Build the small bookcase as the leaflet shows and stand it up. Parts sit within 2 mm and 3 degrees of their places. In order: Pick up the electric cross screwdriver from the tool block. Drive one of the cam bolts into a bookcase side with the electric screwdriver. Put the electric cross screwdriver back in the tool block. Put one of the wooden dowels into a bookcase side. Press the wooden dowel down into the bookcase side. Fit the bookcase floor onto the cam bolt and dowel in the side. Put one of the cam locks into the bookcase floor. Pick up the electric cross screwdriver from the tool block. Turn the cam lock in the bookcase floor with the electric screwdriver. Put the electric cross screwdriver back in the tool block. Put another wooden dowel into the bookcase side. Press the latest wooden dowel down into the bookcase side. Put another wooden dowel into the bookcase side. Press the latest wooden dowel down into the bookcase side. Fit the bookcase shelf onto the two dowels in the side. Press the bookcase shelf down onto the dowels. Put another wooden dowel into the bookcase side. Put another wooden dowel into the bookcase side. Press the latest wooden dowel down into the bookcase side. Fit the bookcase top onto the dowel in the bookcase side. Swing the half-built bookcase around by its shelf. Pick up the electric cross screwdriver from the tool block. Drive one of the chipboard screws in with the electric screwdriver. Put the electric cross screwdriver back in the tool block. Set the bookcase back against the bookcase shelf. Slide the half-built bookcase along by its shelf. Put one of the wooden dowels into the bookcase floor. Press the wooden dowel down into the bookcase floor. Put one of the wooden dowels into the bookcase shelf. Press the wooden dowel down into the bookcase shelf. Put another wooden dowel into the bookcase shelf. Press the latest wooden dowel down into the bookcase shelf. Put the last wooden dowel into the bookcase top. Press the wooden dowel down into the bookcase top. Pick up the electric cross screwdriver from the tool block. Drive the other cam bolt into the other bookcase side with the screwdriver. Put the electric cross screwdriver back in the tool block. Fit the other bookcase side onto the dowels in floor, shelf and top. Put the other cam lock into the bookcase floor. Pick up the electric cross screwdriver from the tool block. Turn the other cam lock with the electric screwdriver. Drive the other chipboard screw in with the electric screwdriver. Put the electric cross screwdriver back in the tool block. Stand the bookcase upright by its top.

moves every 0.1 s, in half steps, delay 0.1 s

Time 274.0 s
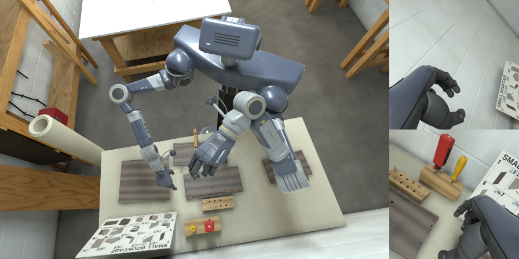C566 R457767289525597501517497401047t515504624i515589626m506543574r490540566l478539559e404691379 L497648282475586456566549557030t515475624i524431625m506431625r490460566l478461559e570669280

R522450410502528488500e531476429
R518452407502528488500
R514454411502526488500
R514462425503522490500
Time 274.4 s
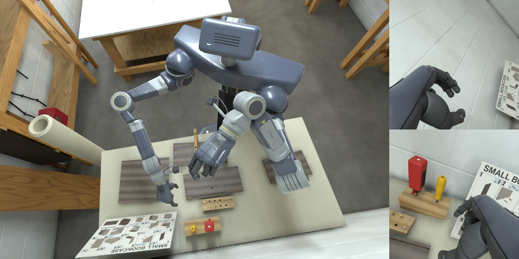C566 R461756269534594498496499400047t515504624i515589626m506543574r490540566l478539559e411687364 L497648282475586456566549557030t515475624i524431625m506431625r490460566l478461559e570669280

R508472442501516492500
R504484469499510496500
R501494494
R501498504
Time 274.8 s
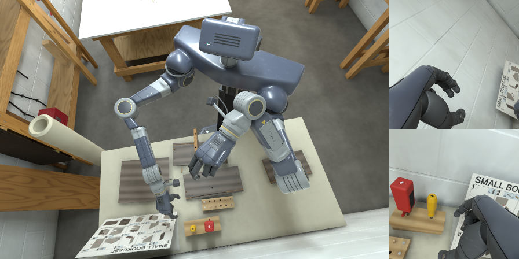C566 R462752260537593495488500401047t515504624i515589626m506543574r490540566l478539559e415687359 L497648282475586456566549557030t515475624i524431625m506431625r490460566l478461559e570669280

hold
hold
Le479514495
Le457526492
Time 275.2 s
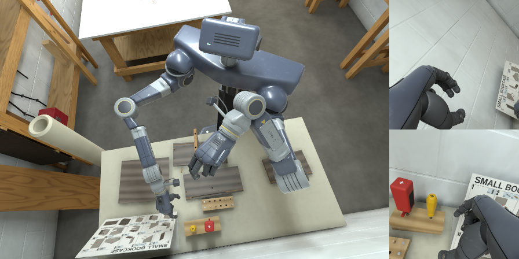C566 R462752260537593495488500401047t515504624i515589626m506543574r490540566l478539559e415686359 L497648282475586456565549558030t515475624i524431625m506431625r490460566l478461559e568670280

Le447532493
Le455524498
hold
hold
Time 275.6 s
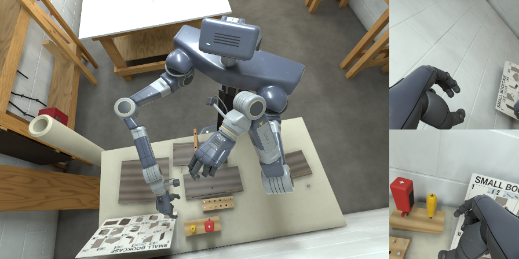C566 R462752260537593495488500401047t515504624i515589626m506543574r490540566l478539559e415686359 L497649282475586456566549557030t515475624i524431625m506431625r490460566l478461559e560674279

hold
hold
hold
B498501501
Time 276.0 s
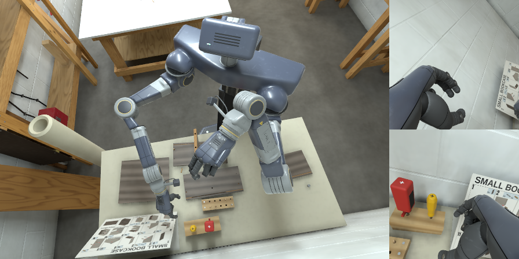C566 R462752260537593495488500401047t515504624i515589626m506543574r490540566l478539559e415686359 L497648282475586456566549557030t515475624i524431625m506431625r490460566l478461559e560674279

B490503507
B477505516
B464508525
B454511531
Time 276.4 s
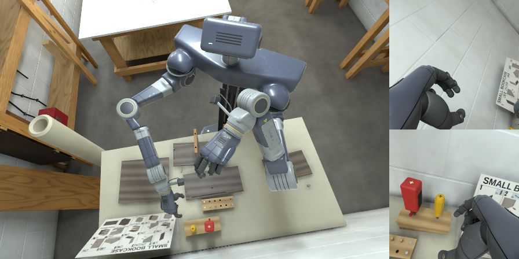C566 R474753263538593497492500400047t515504624i515589626m506543574r490540566l478539559e423686361 L507649286477586455563548561030t515475624i524431625m506431625r490460566l478461559e571674287

B446513536
B441514540
B441514541
B444513539
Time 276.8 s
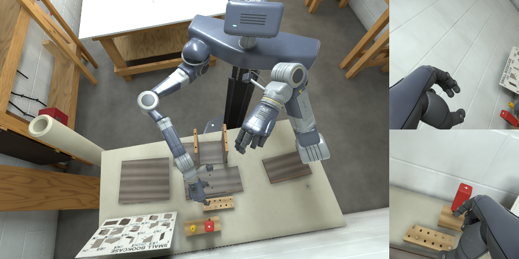C566 R508752278537593501504500400047t515504624i515589626m506543574r490540566l478539559e445686368 L540648305482586452555549567030t515475624i524431625m506431625r490460566l478461559e601674312

B450511534
B459509529
B470507521
B482504512
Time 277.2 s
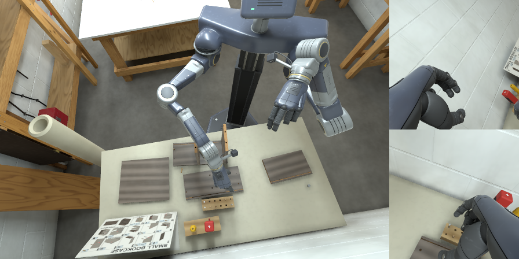C566 R532752291537593504513499401047t515504624i515589626m506543574r490540566l478539559e461687374 L561648321486586451549549572030t515475624i524431625m506431625r490460566l478461559e621674333

B492503505
B493509504
B485520507
B474531512
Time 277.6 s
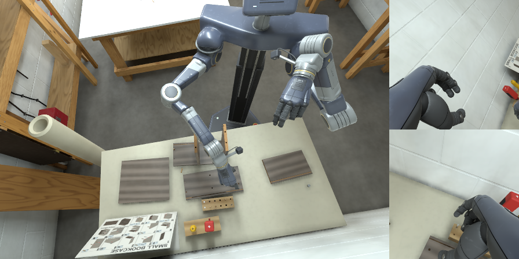C566 R537754292538592506515500401047t515504624i515589626m506543574r490540566l478539559e467687376 L564649321488587451548548573030t515475624i524431625m506431625r490460566l478461559e629674337

B466539516
B462544517
B463543517
B467539515
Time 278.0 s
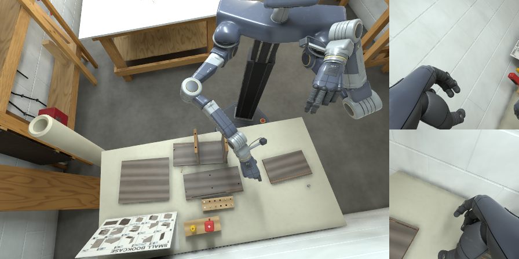C566 R570751304536593507520499402047t515504624i515589626m506543574r490540566l478539559e492686382 L597648336489586450544550575030t515475624i524431625m506431625r490460566l478461559e655674351

B473531512
B482521508
B492509504
hold
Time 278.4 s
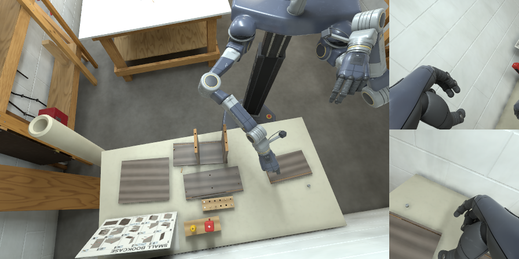C566 R585752309536593508522500403047t515504624i515589626m506543574r490540566l478539559e506687386 L610648341491586450542549576030t515475624i524431625m506431625r490460566l478461559e669674359

hold
hold
hold
hold
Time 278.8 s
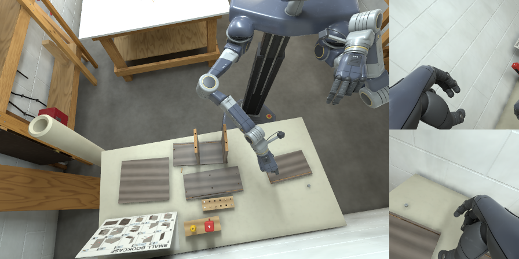C566 R583753308537593508522500403047t515504624i515589626m506543574r490540566l478539559e505687385 L608649340491586450542549576030t515475624i524431625m506431625r490460566l478461559e669674359

hold
hold
hold
hold
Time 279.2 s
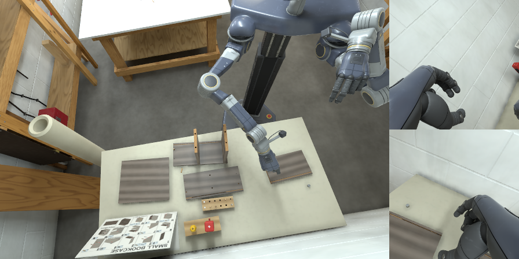C566 R583752309536593508522500403047t515504624i515589626m506543574r490540566l478539559e505686385 L609648341491586450542549576030t515475624i524431625m506431625r490460566l478461559e669674359

Re506486497
Re515464492
Re519456491 L503498506
Re519460493
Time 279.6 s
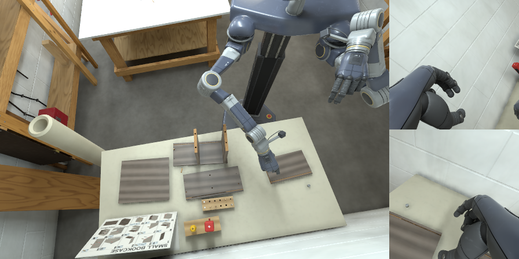C566 R583752309536593508522500403047t515504624i515589626m506543574r490540566l478539559e507680384 L609649341491586450542549576030t515475624i524431625m506431625r490460566l478461559e669674359

Re518464496
hold
hold
hold
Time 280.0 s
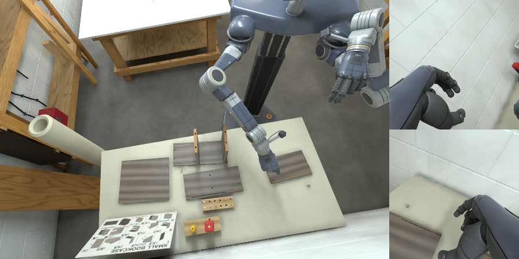C566 R583752309536593508522500403047t515504624i515589626m506543574r490540566l478539559e510675384 L609648341491586450542549576030t515475624i524431625m506431625r490460566l478461559e669674359

R503528494 L505528495500504500500e535524507
R506558483 L511560488500508500500e569548517
R510582472 L517584480502510502500e587566529
R508592471 L521596475504512501500
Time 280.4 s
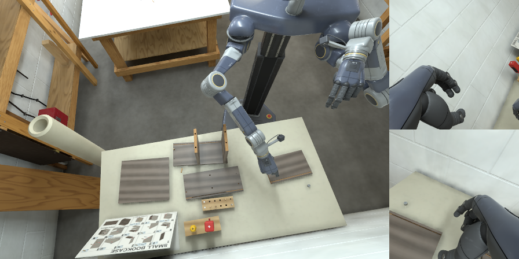C566 R584763305536593508522500403047t515504624i515589626m506543574r490540566l478539559e513685381 L611660338489586451546549574030t515475624i524431625m506431625r490460566l478461559e681682363

R502602488e527590492 L521602475504514501500e559604536
R497604508e518580502 L517602478502514500500
R495602525e510572511 L517598480502514500500
R495596535e508566513 L518598481502514502500e507630554
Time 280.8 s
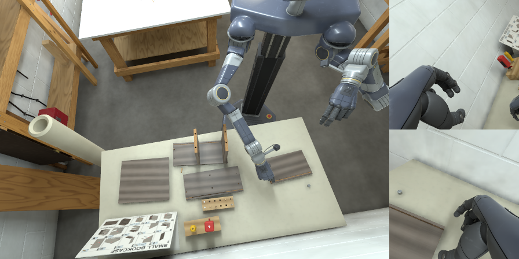C566 R585786305536593508523500403047t515504624i515589626m506543574r490540566l478539559e517703381 L615682332483587454553547570030t515475624i524431625m506431625r490460566l478461559e691706371

R496580533500500500500e508558513 L522600481502514502500
R497560525e508548513 L526602480502516500500
R498532514e505528507 L528602480502516500500
R499508506e503510504 L528600482502516500500
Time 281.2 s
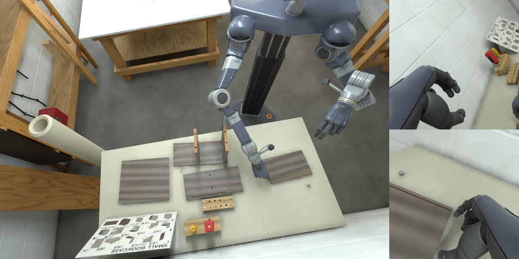C566 R584800310537593509523500403047t515504624i515589626m506543574r490540566l478539559e518712384 L620705327478588458561546565030t515475624i524431625m506431625r490460566l478461559e692731388

Re502504500 L528600486504516499500
L527600492504516501500
L525602505502516502500
L524602515502518500500
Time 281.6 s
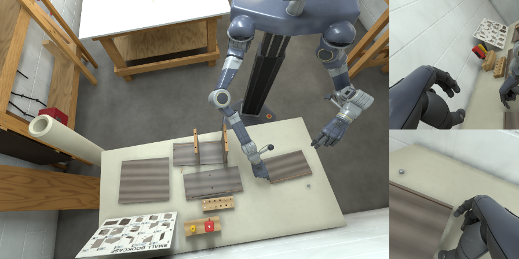C566 R584800310536593509523500403047t515504624i515589626m506543574r490540566l478539559e518712384 L626728325472589463568545558030t515475624i524431625m506431625r490460566l478461559e687747406

L523600523502518500500
L521600523504518499500
L523602519504520499500e470522546
L526602511504520499500
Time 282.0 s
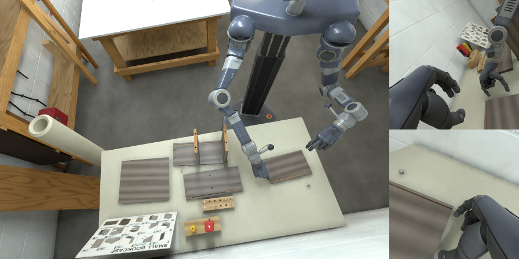C566 R584800310536593509523500403047t515504624i515589626m506543574r490540566l478539559e518712384 L631750330467589470575544549030t515475624i524431625m506431625r490460566l478461559e678756420

L530600500504520497500
L531600492504522499500
L532600486504522499500
L532600486502524500500
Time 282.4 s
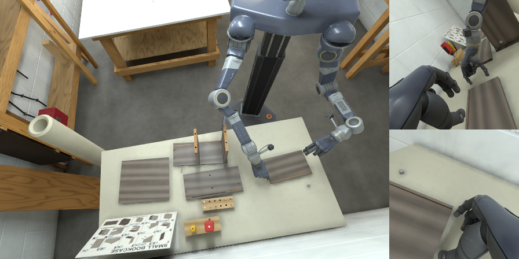C566 R584800310536593509523500403047t515504624i515589626m506543574r490540566l478539559e518712384 L638773328463590479582543538030t515475624i524431625m506431625r490460566l478461559e678756420

L536598485502524500500e534474453
L536594485504524499500
L532580486504522499500
L525560489502516500500
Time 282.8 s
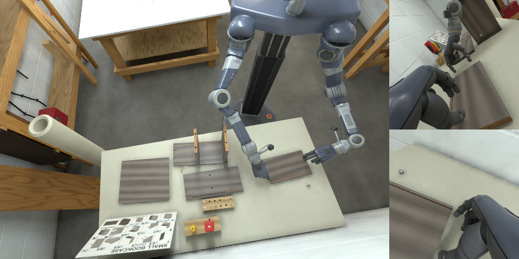C566 R584800310536593509523500403047t515504624i515589626m506543574r490540566l478539559e518712384 L645793325459590488587543523030t515475624i524431625m506431625r490460566l478461559e684750409

L514532496502508500500
hold
L499498504500500498500
hold
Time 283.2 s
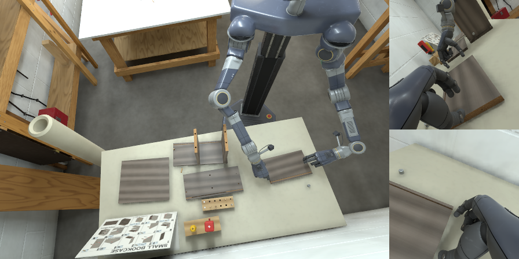C566 R584800310536593509523500403047t515504624i515589626m506543574r490540566l478539559e518712384 L647797324458590490588543520030t515475624i524431625m506431625r490460566l478461559e684748405

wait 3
L498498502
hold
hold
Re504498497
